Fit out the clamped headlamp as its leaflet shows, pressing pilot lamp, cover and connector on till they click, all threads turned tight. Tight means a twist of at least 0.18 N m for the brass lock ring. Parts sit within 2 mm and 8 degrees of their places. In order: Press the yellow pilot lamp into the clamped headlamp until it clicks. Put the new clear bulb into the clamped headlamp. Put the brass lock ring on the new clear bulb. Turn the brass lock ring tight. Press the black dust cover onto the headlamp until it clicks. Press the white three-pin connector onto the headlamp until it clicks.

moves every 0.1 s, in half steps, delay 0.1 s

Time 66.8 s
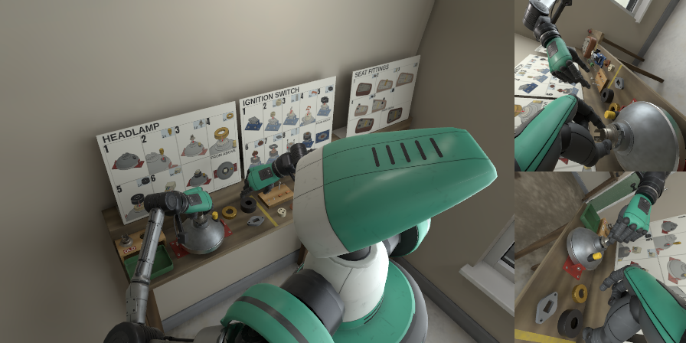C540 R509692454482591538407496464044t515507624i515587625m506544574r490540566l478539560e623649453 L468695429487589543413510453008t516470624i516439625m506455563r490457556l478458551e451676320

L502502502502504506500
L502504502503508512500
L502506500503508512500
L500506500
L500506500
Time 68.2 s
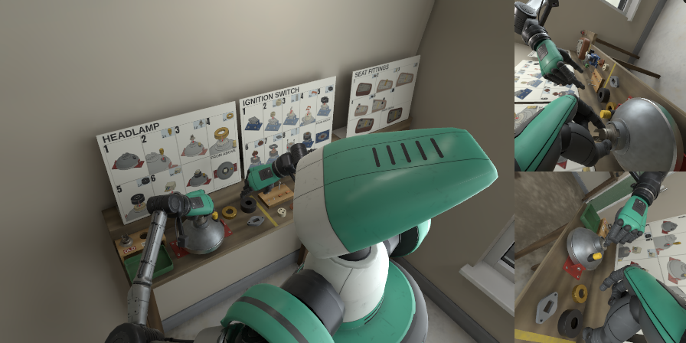C540 R509692454482591538407496464044t515507624i515587625m506544574r490540566l478539560e623649453 L468698430483587546410505457008t515470624i516439625m506455563r490457556l478458551e451676320

R484512501500506498500 Lt501500500i500501500
R476520504502508498500 Lt500501500i500499500
R472522504502510500500 Lt500502500i500499500
R468528503502512500500 Lt500502500i500498500
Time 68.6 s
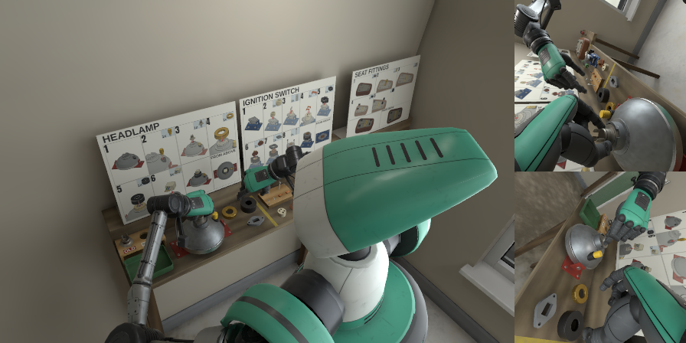C540 R505696455485590540405497470044t515507624i515587625m506544574r490540566l478539560e618654455 L468698430483588545410505457010t515472624i516437626m506455563r490457556l478458551e451676320

R464530503502514500500 L500496500t500503500i500498500
R460534503504516500500 L500484500t501506500i500493499m500501504r500502503l501502502
R460534505504516500500e450534508 L498466500t500505500i499495500r501503504l501502503
R462532503504514500500 L494442495t500502500i499496500m500500506r500502506l501502506
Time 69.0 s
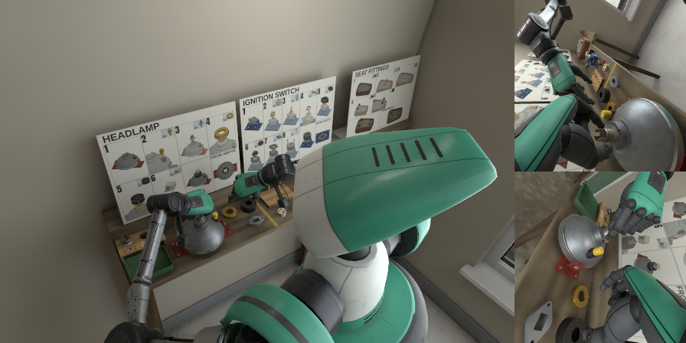C540 R498703456490590542402498480044t515507624i515587625m506544574r490540566l478539560e609662457 L468695430483588545410505457018t515477624i516431625m506456566r490459558l479460553e451675320

R466528505504514500500 L483430485500496500500m500500506
R472526502502512500500 L455452466498488498500m500500503r500500503l500501503
R476522502502510500500 L429488448496482498500m500500502r500500502l500500502e485484445
R480516500502506500500 L413514437496480498500m500500502r500500502l500500502
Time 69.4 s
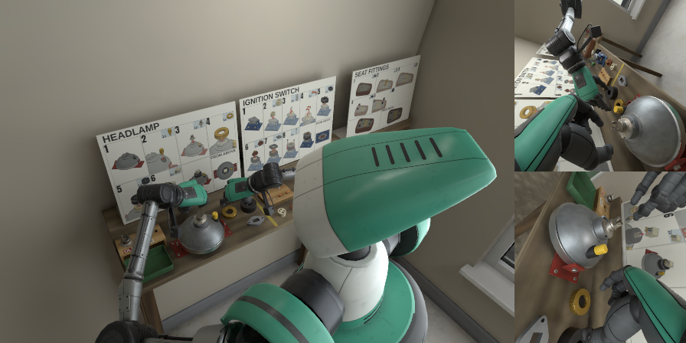C540 R492708457494589544401499488044t515507624i515587625m506544574r490540566l478539560e601667457 L460686424481588543413505450018t515476624i515430626m506456570r490460563l479461558e448671315

R484512501502506500500 L410520435496478498500r500500502
R488510501 L412524435496478498500m500500502r500500502
R492508501500504500500 L415524437496480500500m500500502
R494504500 L423522444496482500500
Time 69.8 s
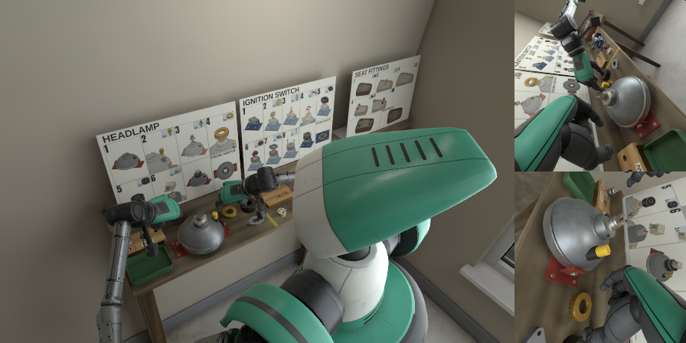C540 R489710457495589545400499491044t515507624i515587625m506544574r490540566l478539560e598669457 L442691410476589538422505438018t515476624i515430626m507456573r490460565l478461559e447671302

R496504500 L434518451496484500500
L453514464496488498500
R500502500502502500500 L468508477498492500500
R500500500 L483506487498496500500
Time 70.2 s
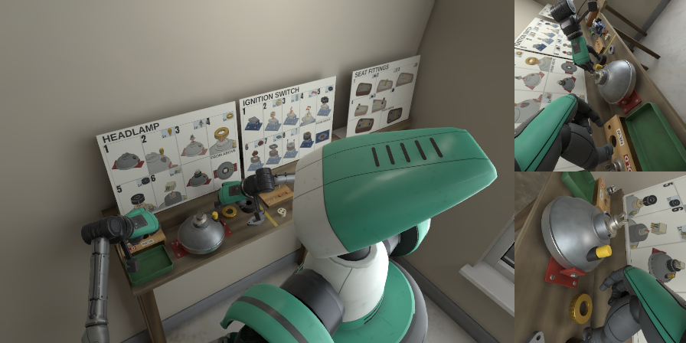C540 R488711457496589545400499492044t515507624i515587625m506544574r490540566l478539560e597670457 L431694403473590534427504432018t515476624i515430626m507456574r490460566l478461559e448670296

R500500500500500500500 L489504493
hold
L498500500500498500500
L500498500
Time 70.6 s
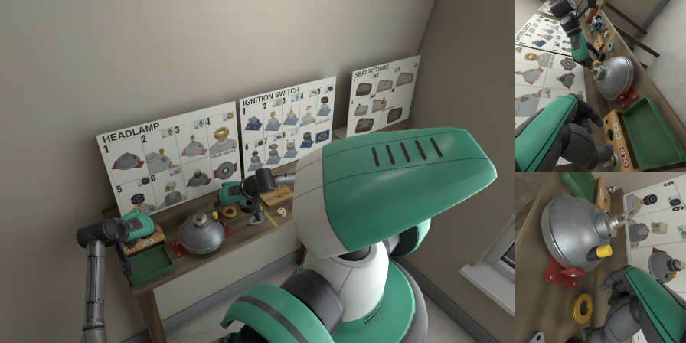C540 R488711457496589545400500492044t515507624i515587625m506544574r490540566l478539560e597670457 L429694402473590533428503431018t515476624i515430626m507456574r490460566l478461559e448670295

hold
hold
L521492514500504500500
L543484531502508498500
L566474549502514496500e493498539
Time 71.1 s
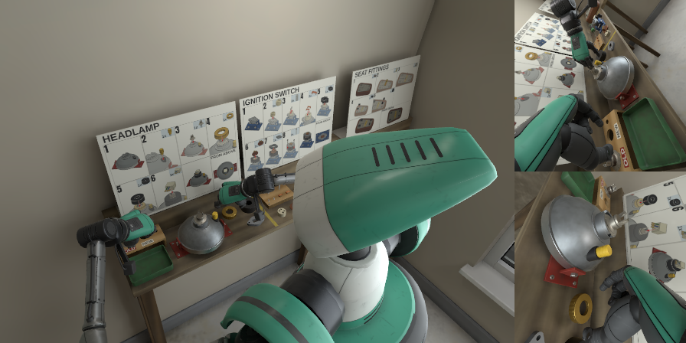C540 R488711457496589545400500492044t515507624i515587625m506544574r490540566l478539560e597670457 L432693403473590533427504432018t515476624i515430626m507456574r490460566l478461559e448670297

L577470558504516496500
L585466563504516496500
L587466563504516496500
L589468563504516496500
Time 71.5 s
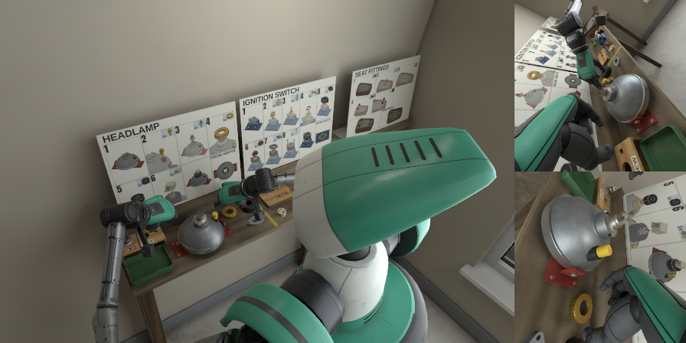C540 R488711457496589545400500492044t515507624i515587625m506544574r490540566l478539560e597670457 L445688413479590537421507438018t515476624i515430626m507456574r490460566l478461559e447670305

L585472561504516496500
L575490554
L560512541502504498500
L538526523
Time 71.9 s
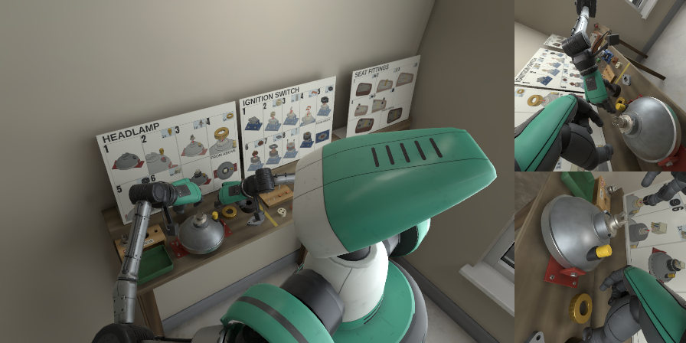C540 R488711457496589545400500492044t515507624i515587625m506544574r490540566l478539560e597670457 L464684427485590540416510447018t515476624i515430626m507456574r490460566l478461559e449671320

L519534510
L506536503
L502538500
L500534500
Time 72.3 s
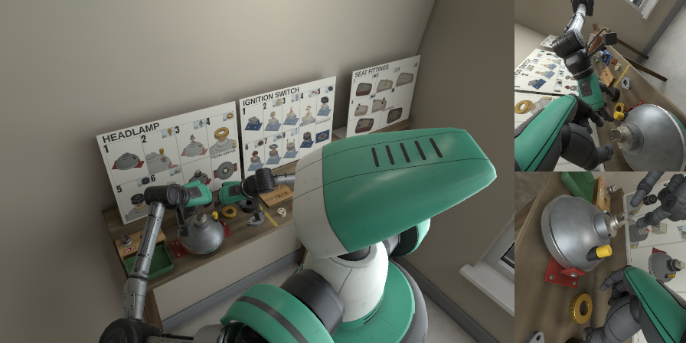C540 R488711457496589545400500492044t515507624i515587625m506544574r490540566l478539560e597670457 L468690429485590541416510447018t515476624i515430626m507456574r490460566l478461559e450674320

L500530500
L500522500
L500512500
hold
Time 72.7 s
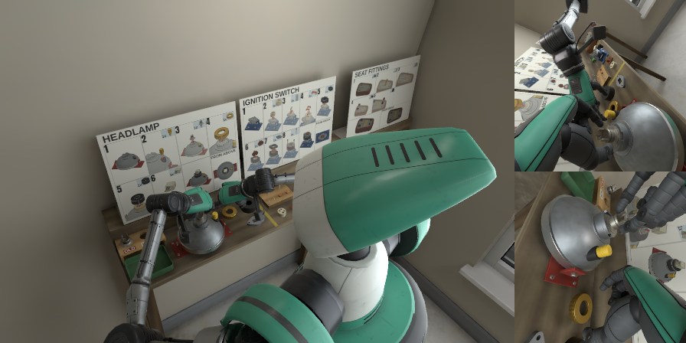C540 R488711457496589545400500492044t515507624i515587625m506544574r490540566l478539560e597670457 L468696429485590541416510447018t515476624i515430626m507456574r490460566l478461559e451677319

hold
hold
L500502500t500495500i500506500
hold
L500502500i500506500
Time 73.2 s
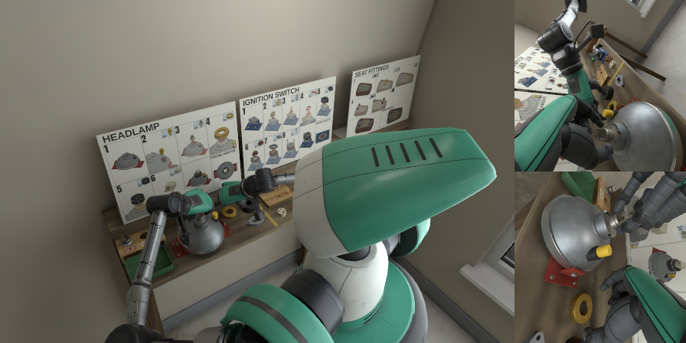C540 R488711457496589545400500492044t515507624i515587625m506544574r490540566l478539560e597670457 L468697429485590541416510447013t515473624i515434626m507456574r490460566l478461559e451677319

Lt500496500i501506500
Lt500496500i501506500
Lt500499500i500501499
L498500500t500494498i501509497
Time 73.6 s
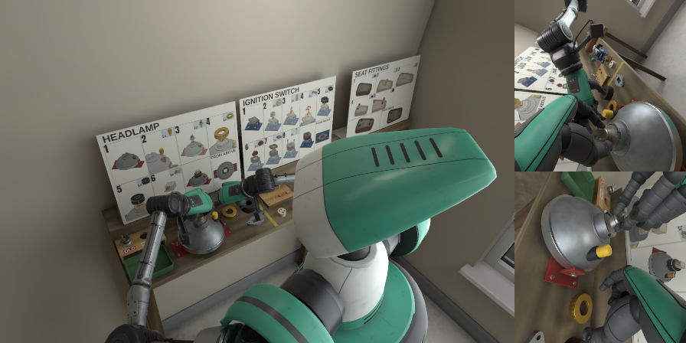C540 R488711457496589545400499492044t515507624i515587625m506544574r490540566l478539560e597670457 L468697429485590541416510447009t515471625i516437626m507456574r490460566l478461559e451677319

Lt501485495i502517494m500500497r500500497l501500498
L500496500t502479493i504522492
L500492500m500500497r500500497l501499497
L500488500m500500497r500500497l501500497
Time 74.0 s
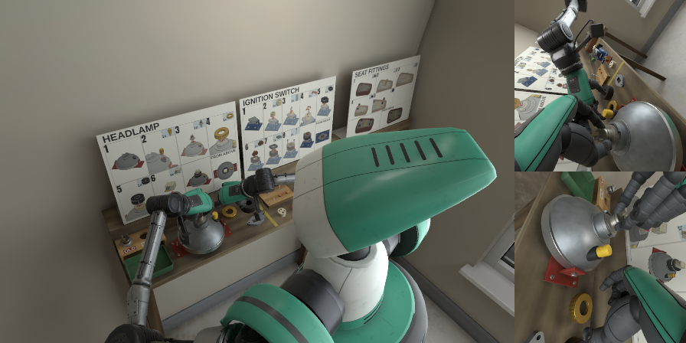C540 R488711457496589545400499492044t515507624i515587625m506544574r490540566l478539560e597670457 L468697429485590541416510447007t516470624i517439625m507456571r490460563l479461557e451677319

L500488500i502521492m500500497
L500490500t502480493m500500497r500500497l500500498
L500494500
Lm500500497r500499497l500500498
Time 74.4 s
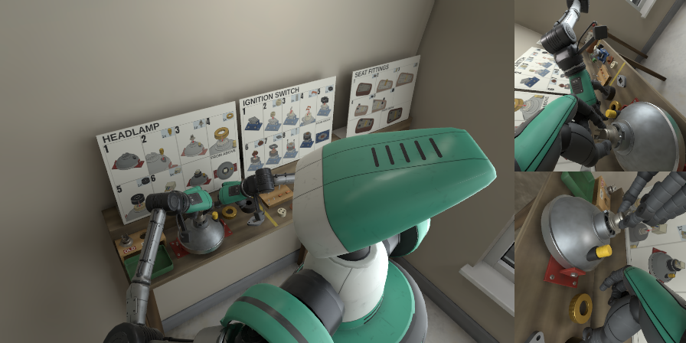C540 R488711457496589545400500492044t515507624i515587625m506544574r490540566l478539560e597670457 L468695429485590541416510447007t515470624i517439626m507456568r490460560l479460554e451676320

hold
Lt503480493m500500497r500499498l500499498
hold
Lm500499498r500499498
hold
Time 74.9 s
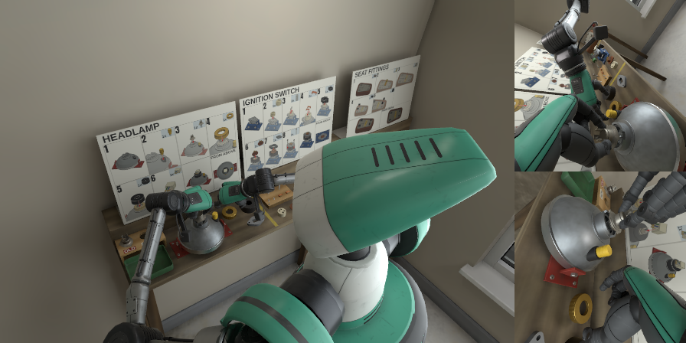C540 R488711457496589545400500492044t515507624i515587625m506544574r490540566l478539560e597670457 L468695429485590541416510447007t515470624i517439626m507456564r490459557l479459552e451676320

Lt504480493r499499499l500499499
L502498500496498498500
L502500502492492497500
L502500504486488497500e495484514
L500500504484488495500
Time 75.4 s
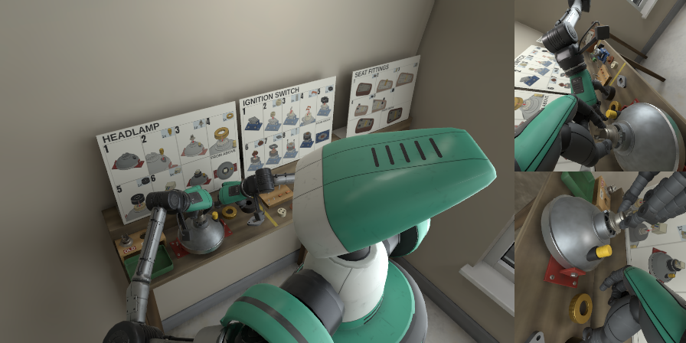C540 R488711457496589545400500492044t515507624i515587625m506544574r490540566l478539560e597670457 L468695430485592537418510444008t516470624i517439626m507455563r490458556l478459551e451675321

L500500502488490497500
hold
hold
hold
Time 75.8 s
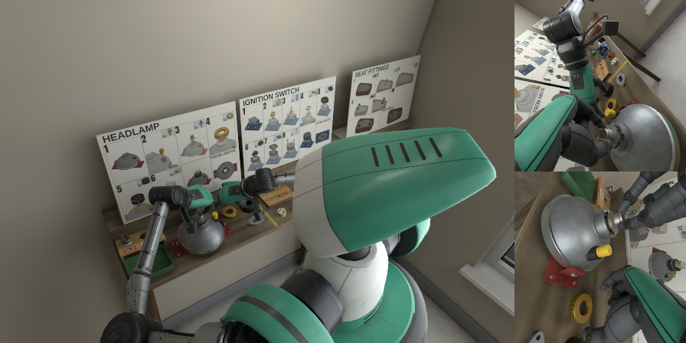C540 R488711457496589545400500492044t515507624i515587625m506544574r490540566l478539560e597670457 L468695430485594530421507439008t517470624i517439626m507455563r490458556l478459551e450673323

L500500500500504500500
L500502502498506502500
L500504502
L500506500
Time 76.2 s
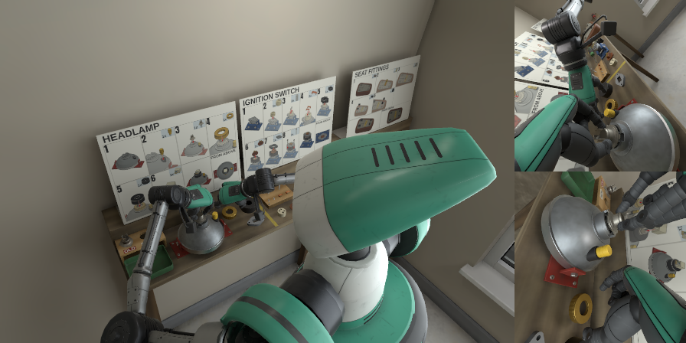C540 R488711457496589545400500492044t515507624i515587625m506544574r490540566l478539560e597670457 L468696430485594529420505441008t517470624i517439626m507455563r490458556l478459551e450673324

L500508498
L500506498
L500506500
L500506500
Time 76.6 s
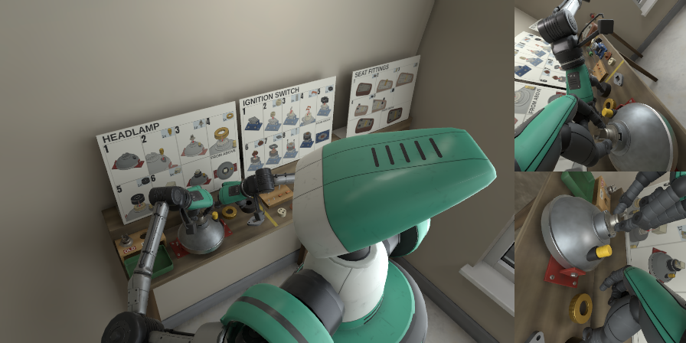C540 R488711457496589545400500492044t515507624i515587625m506544574r490540566l478539560e597670457 L468697430485594529420505441008t517470624i517439626m507455563r490458556l478459551e451673323

L502506500
L502506500
hold
hold
hold
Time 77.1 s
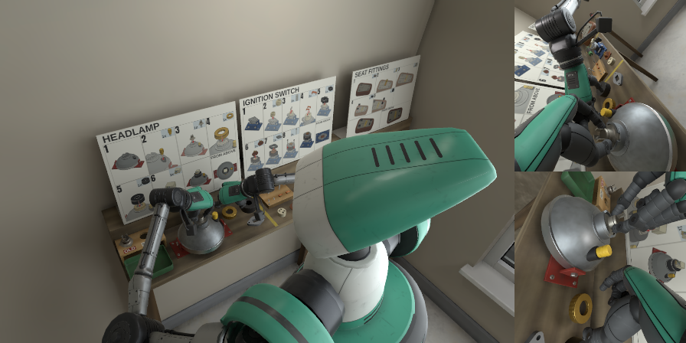C540 R488711457496589545400499492044t515507624i515587625m506544574r490540566l478539560e597670457 L468698430485594530420505441008t516470624i517439626m507455563r490458556l478459551e451674323

L500502500t502490497i500511496
L500500500t500499500i500500501
Lt500501500i500499500
Lt500501500i501499500
L500500500t500502500i500498499
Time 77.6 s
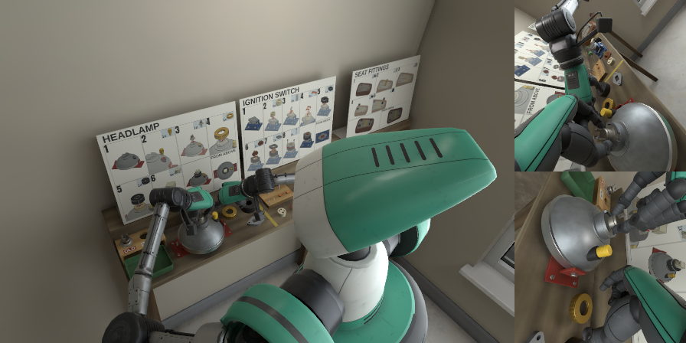C540 R488711457496589545400500492044t515507624i515587625m506544574r490540566l478539560e597670457 L468698430485594529420505441010t516471624i517437626m507455563r490458556l478459551e451674323

L500496500t500502500i500498500
R500498498 L500484500t500506500i500493500m500501504r500500503l500501501
L500466498i499494500m500501507r500501504l501502505
L494442495t499502500i498496499m500502508r501503505l500501504
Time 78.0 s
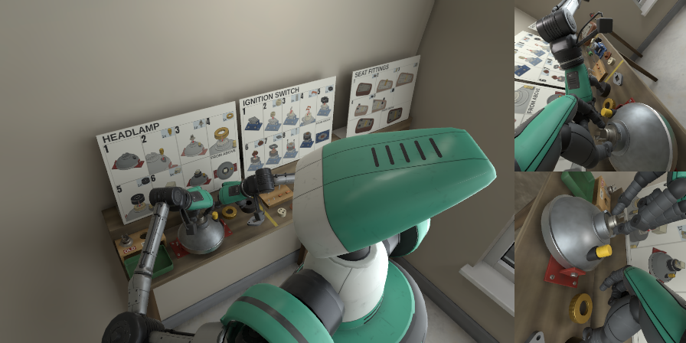C540 R488711457496589545400500492044t515507624i515587625m506544574r490540566l478539560e597670457 L468696430485594529420505441016t516475624i517432626m507456565r490458558l478459552e450673324

R500500500 L481430486t499500500m500500506r500501506l500501503
L455452466502496502500i499500500m500500504l500500502
L429488446504492506500r500499503
L414516433504490506500r500500502l501500502
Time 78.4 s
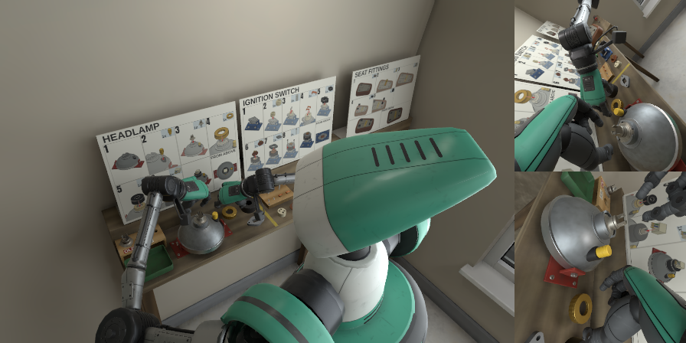C540 R488711457496589545400499492044t515507624i515587625m506544574r490540566l478539560e597670457 L464686427484594530420505440018t515476624i515430625m507457572r490460564l478460556e448669322

L410522431504490506500m500500501r500500502e491500418
L412526433504490506500l500500502
L415524437504492506500l500500502
L423522442502492506500
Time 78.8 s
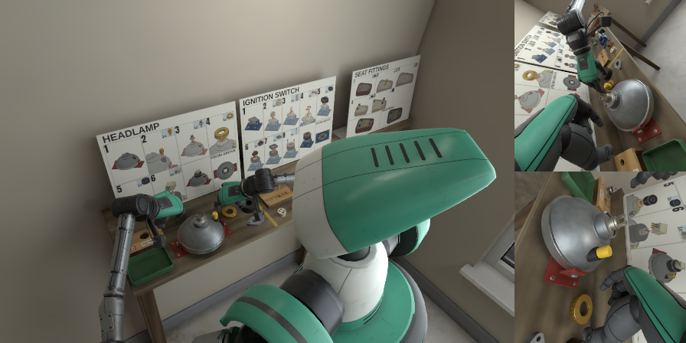C540 R488711457496589545400500492044t515507624i515587625m506544574r490540566l478539560e597670457 L444690412477592532425504434018t515476624i515430626m507457574r490460566l478460558e447670303

L434518449502492506500
R500500498 L453514464
L468510477500496502500
L481506488
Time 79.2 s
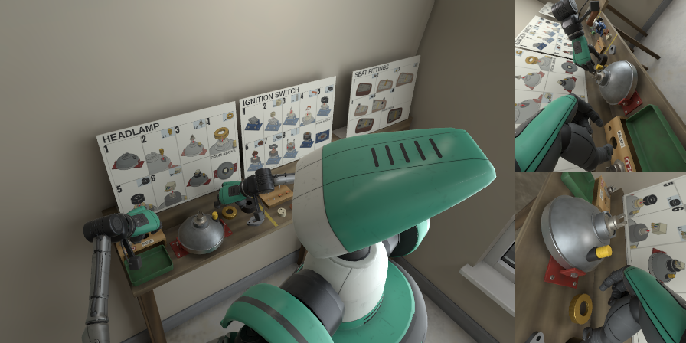C540 R488711457496589545400499492044t515507624i515587625m506544574r490540566l478539560e597670457 L431694403474591533427504431018t515476624i515430626m507457574r490460566l478461559e447670295

L489502493
hold
hold
hold
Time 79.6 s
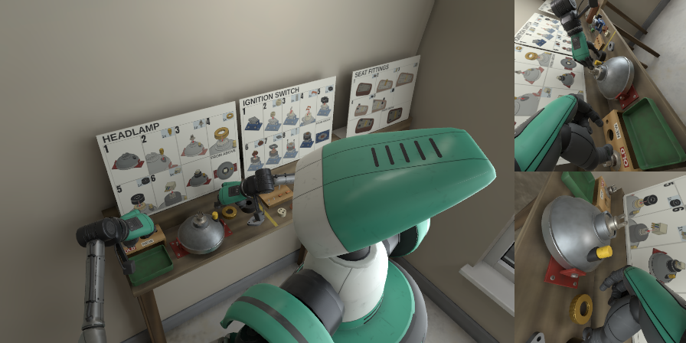C540 R488711457496589545400500492044t515507624i515587625m506544574r490540566l478539560e597670457 L429694402473591532428503430018t515476624i515430626m507457574r490460566l478461559e448669295

hold
hold
L502500500
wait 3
R499512510
R499526518
R499536516
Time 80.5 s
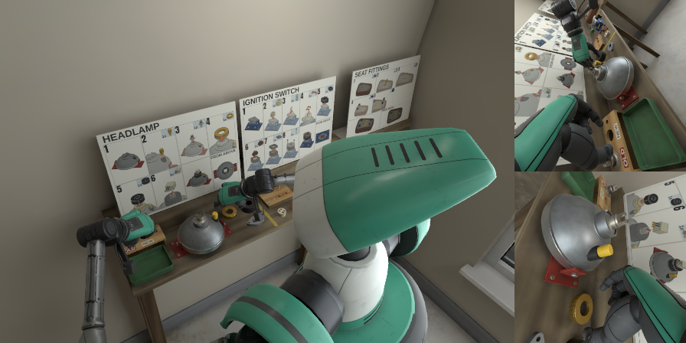C540 R488712458496589545400500492044t515507624i515587625m506544574r490540566l478539560e597670457 L429694402473591532428503430018t515476624i515430626m507457574r490460566l478461559e448669295

R501534508
R500528502
R500518502
R500512500
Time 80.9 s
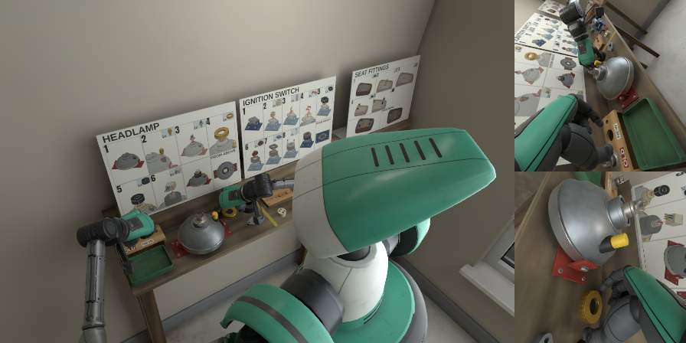C540 R488719460496589545400500492044t515507624i515587625m506544574r490540566l478539560e597673456 L429694402473591532428503430018t515476624i515430626m507457574r490460566l478461559e448670295

R502508500
hold
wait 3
R500502500t500504500i500497500
Rt500506500i500495500
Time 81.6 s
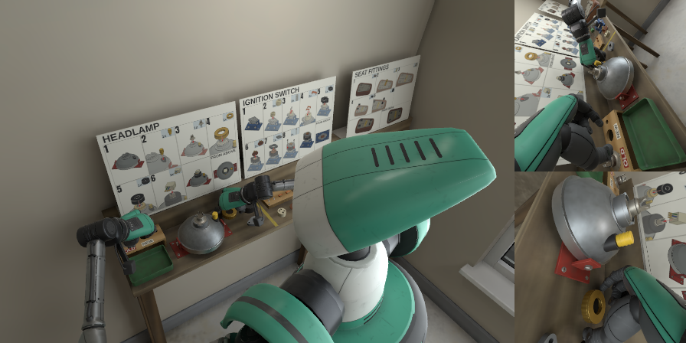C540 R488720460496589545400500492044t515507624i515587625m506544574r490540566l478539560e597673455 L429694402473591532428503430018t515476624i515430626m507457574r490460566l478461559e448670295

R500502498t500506500i500495500
Rt500505500i500495500
Rt500504500i500495500
R500500500t500504500i500495500
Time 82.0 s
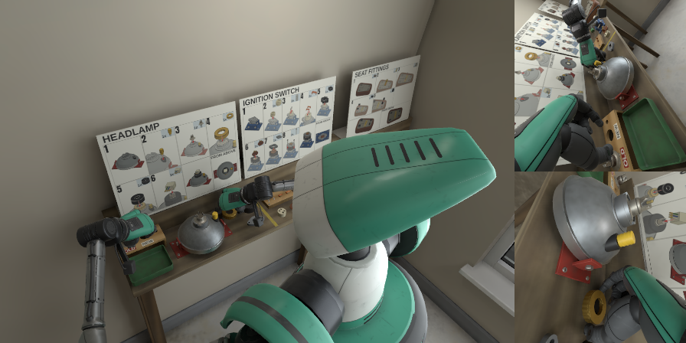C540 R488721459496589545400500492034t515513624i515581625m506544574r490540566l478539560e597673455 L429694402473591532428503430018t515476624i515430626m507457574r490460566l478461559e448670295

Ri500495500
R500496500t500503500
R500474500t500512499i501488499m500500497r500500497l501500498
R498448498t501520497i502481497
R491420489t501522496i502480496m500500497r500500497l501501497
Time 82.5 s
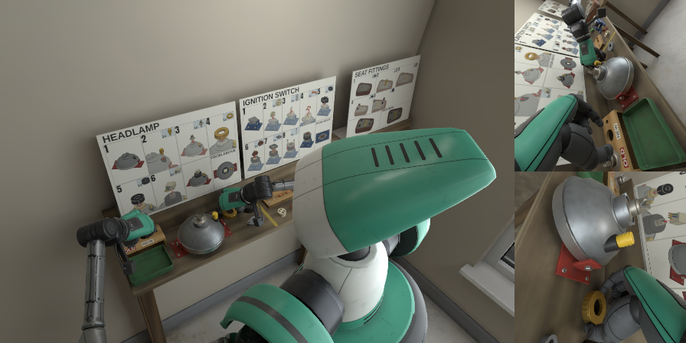C540 R488718459496589545400499492031t515515624i515577625m506544573r490540565l479539559e597672456 L429694402473591532428503430018t515476624i515430626m507457574r490460566l478461559e448670295

R482404475500498500500t502524495i502478495m500500497r500500497l501501497
R475398464m500500497r500500497e459476513
R471398460500496500500t502523496m500500497r500500497l500500498
R466404453500496500500i503477495m500500497r500500497l500500498
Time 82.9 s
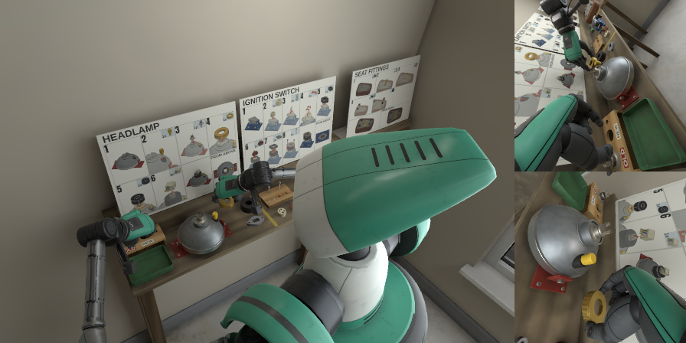C540 R484699454495589545400499491030t515516624i514577625m506544569r490540561l479540555e590667458 L429694402473591532428503430018t515476624i515430626m507457574r490460566l478461559e448669295

R459416443500496500500
R450440430500496500500i503478495m500500497r500501497l500501498
R441464421500496498500
R443486422500496500500m500500497l500501498
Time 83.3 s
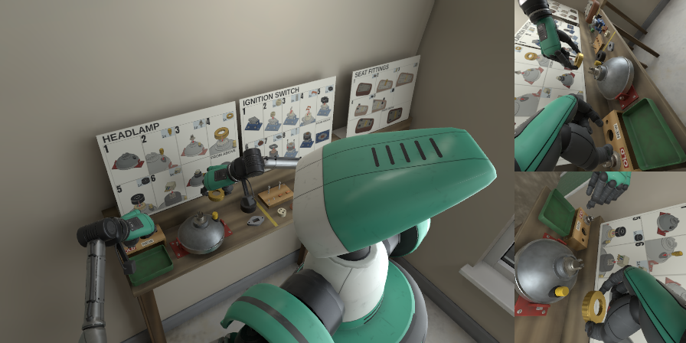C540 R475684442494589545401499488030t515516624i515577625m506544566r490541558l478541553e573666457 L430694402473591532428503430018t515476624i515430626m507457574r490460566l478461559e448669295

R455500436502496500500
R472520458m500501498r500501499
R486532479e489508493
R495538492
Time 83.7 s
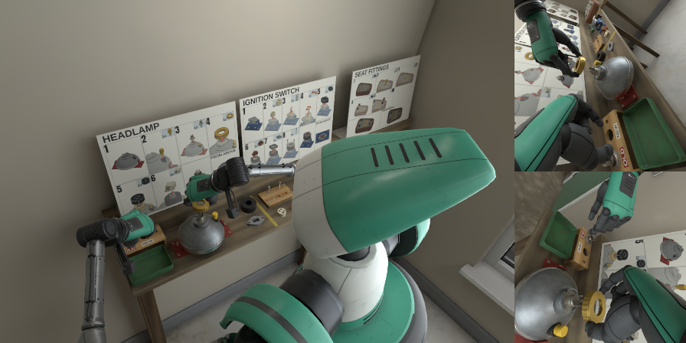C540 R467686431494589546401500486030t515516624i515577625m506544563r490542557l478541552e563668454 L429694402473591532428503430018t515476624i515430626m507457574r490460566l478461559e448669295

R500532498r499501499l500501499
R502522500
R502512500
R500504500
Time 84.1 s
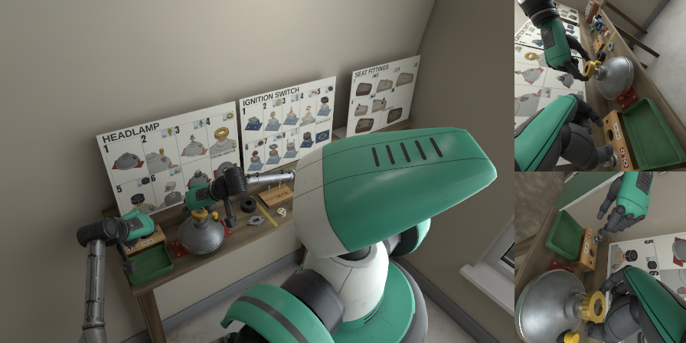C540 R467691430494589546401500486030t515516624i515577625m506545563r490542556l478542551e565669454 L429694402473591532428503430018t515476624i515430626m507457574r490460566l478461559e448669295

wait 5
R500498498
hold
hold
hold
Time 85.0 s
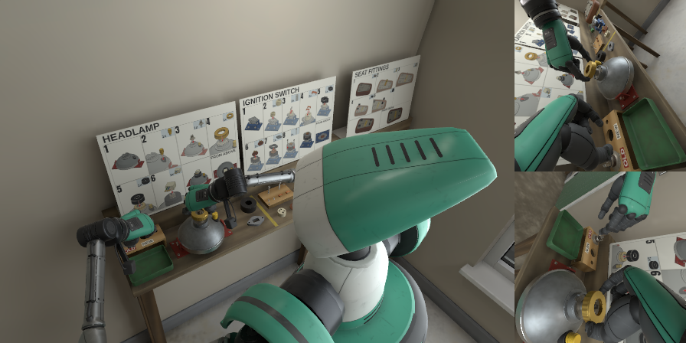C540 R467692430493589546401500486030t515516624i515577625m506545563r490542556l478542551e564669454 L429694402473591532428503430018t515476624i515430626m507457574r490460566l478461559e448669295

R500506498
R500512496
R500518496
R500518498
R502516500
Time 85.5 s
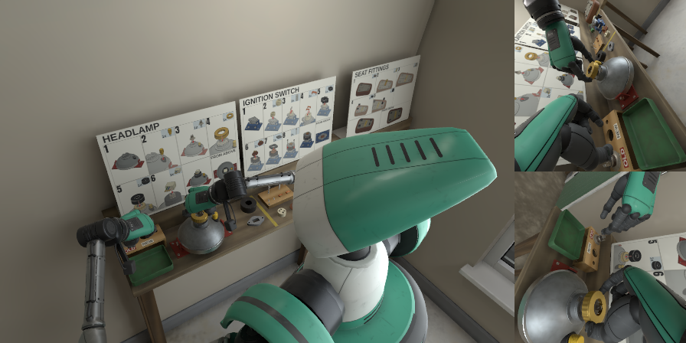C540 R466694430493589546401500486030t515516624i515577625m506545563r490542556l478542551e565671453 L429694402473591532428503430018t515476624i515430626m507457574r490460566l478461559e448669295

R502512502
R500508502
R500508500
R500508500
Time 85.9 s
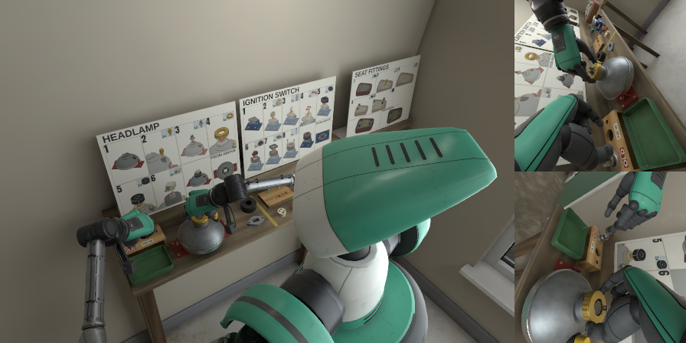C540 R467697430493589546401500486030t515516624i515577625m506545563r490542556l478542551e565672453 L430694402473591532428503430018t515476624i515430626m507457574r490460566l478461559e448669295

R500508500
R500504502
R500504500
hold
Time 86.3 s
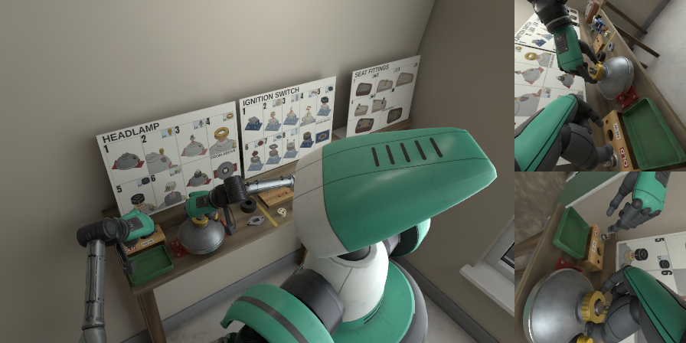C540 R467698430493589546401500486031t515515624i515576625m506545563r490542556l478542551e566672453 L429694402473591532428503430018t515476624i515430626m507457574r490460566l478461559e448669295

hold
hold
R498502500500518500500
R496502500500536500500
R494502500500556500500
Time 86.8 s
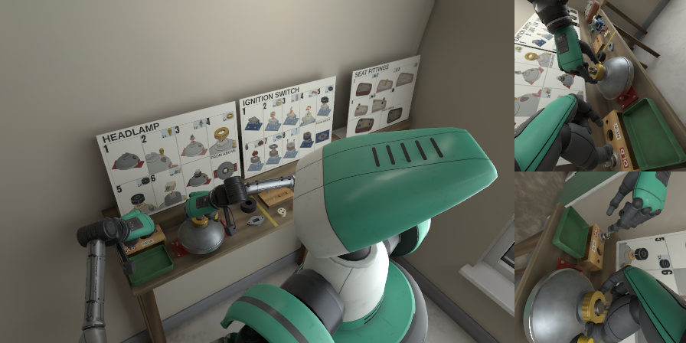C540 R467698430495589546401500490031t515515624i515576625m506545563r490542556l478542551e565672452 L430694402473591532428503430018t515476624i515430626m507457574r490460566l478461559e448669295

R494500502500568500500
R494500504500576500500e428502460
R494500504500574500500
R496500504502564500500
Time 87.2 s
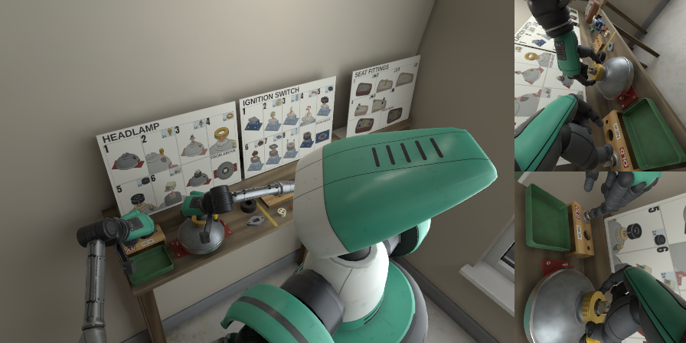C540 R466698430517589541408500539031t515515624i515576625m506545563r490542556l478542551e549674444 L429694402473591532428503430018t515476624i515430626m507457574r490460566l478461559e448669295

R498500504502550500500
R500500502502530500500
hold
R500500500500502500500
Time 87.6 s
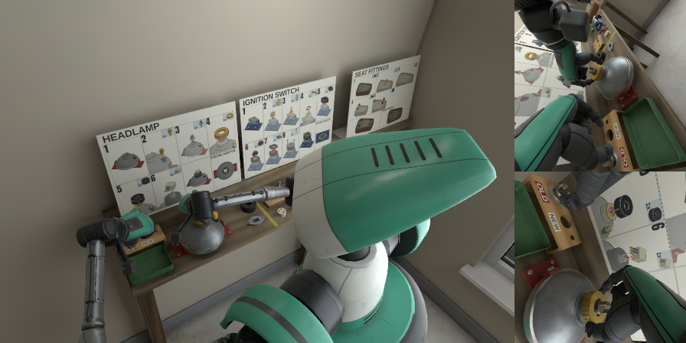C540 R466698430529589535423500564031t515515624i515576625m506545563r490542556l478542551e543674439 L429694402473591532428503430018t515476624i515430626m507457574r490460566l478461559e448669295

hold
hold
R502498502t501512499i501489499
R502496502t499500500i500499500
R502484502t500499500i500501500e499480510
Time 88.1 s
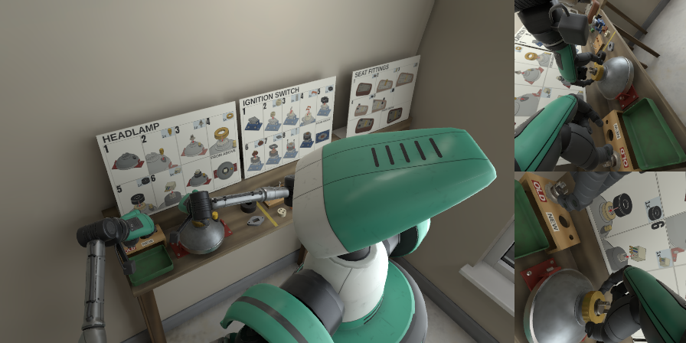C540 R466698430529589535423500564032t515514625i515577625m506545563r490542556l478542551e543674439 L429694402473591532428503430018t515476624i515430626m507457574r490460566l478461559e448669295

R502474500498496502500t500499500i500501500e499468518
R502466500490484505500t500498500i500502500e516474527
R504468500483472509500t500495500i500506500m500499503r500499502l500499502
R506466503477464514500i500506500m500500506r500499504l500499503
